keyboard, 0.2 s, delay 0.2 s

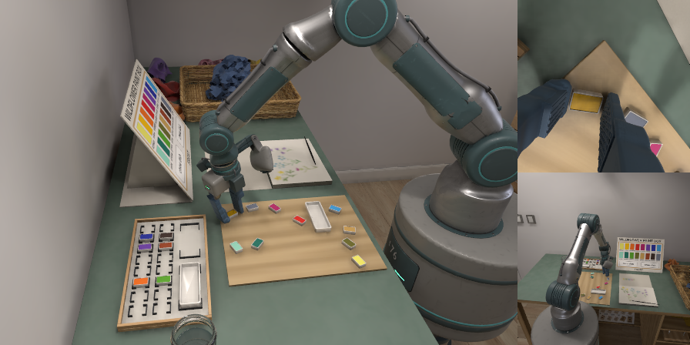R -34 647 812, 18 97 16, 72 -24 65, 34. Base. Camera 671, 2 55 84, 100 -4 0

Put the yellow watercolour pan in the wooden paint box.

> x9
